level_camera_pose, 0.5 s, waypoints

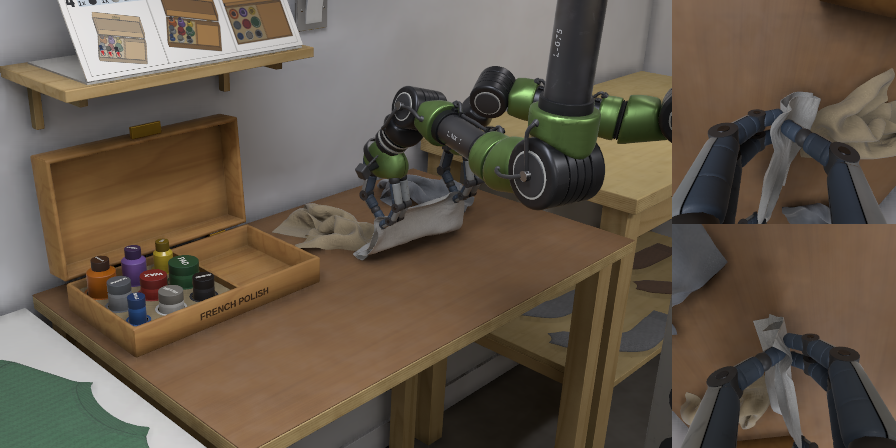R 251 616 1625, 0 100 0, 62 0 -79, 0, tips 0 -7 142, 12 8 144, -12 9 144. L 95 617 1491, 0 100 0, -75 0 66, 0, tips 0 5 141, 12 -9 144, -12 -8 144. Base. Camera 1527, 0 39 92, 100 -1 0
R563654656500600500562500421000t500500500i500500500m500500500 L524654623500600500425500566000t500500500i500500500m500500500 B500500500

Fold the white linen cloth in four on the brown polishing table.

R569663649500600500561500421000t500520488i500484492m500482491 L530663615500600500425500566000t500481489i500518491m500518491
